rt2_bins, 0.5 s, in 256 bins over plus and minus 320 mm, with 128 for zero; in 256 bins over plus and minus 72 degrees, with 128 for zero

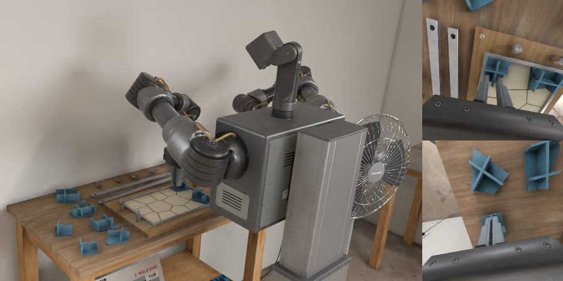R 442 -301 30, 0 0 -100, -6 100 0, 3. L 507 -35 49, 0 0 -100, -100 0 0, 17. Base. Camera -739 1078 808, 66 -67 -33, -69 -72 8

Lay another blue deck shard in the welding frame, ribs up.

0 122 161 151 128 128 162 255 133 162 133 127 128 125 216 128 128 128
